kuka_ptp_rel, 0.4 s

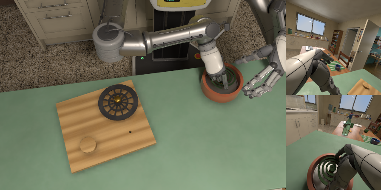R joints 89 29 -73 116 -128 76 -66, 478 139 80, -5 41 -91, 100 6 -3, 64, tips 10 -4 134, 16 104 135, 7 48 70, -11 45 62. L joints 53 29 0 124 56 -91 69, 636 113 344, 12 -78 -61, -97 2 -23, 104, tips 9 10 133, 25 -112 135, 6 -113 135, -11 -113 131. Torso joints 607. Camera 1055 -160 1025, -47 -2 -88, 2 100 -3

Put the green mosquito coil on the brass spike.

R: PTP_REL {A1 -0.41, A2 -0.33, A3 -0.41, A4 0.02, A5 -0.72, A6 -0.04, A7 0.33}
R: GRIP(48.5)
R: SET_thumb({thumb_x 0.0, thumb_y 0.7, thumb_z 0.0})
